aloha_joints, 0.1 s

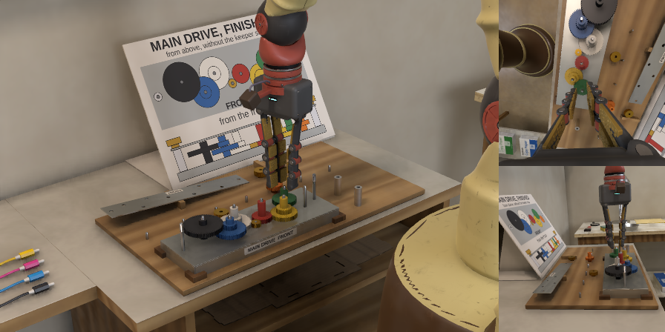R joints 22 15 36 97 0 32 73, 512 -190 97, 0 0 -100, 100 -8 0, 21. Torso joints 267. Camera -222 885 732, 54 -72 -43, -81 -59 -3
[0.379, 0.262, 0.622, 1.692, 0.008, 0.565, 1.268, 0.16, 0.267]

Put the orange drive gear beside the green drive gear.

[0.380, 0.234, 0.598, 1.695, 0.007, 0.615, 1.203, 0.24, 0.267]
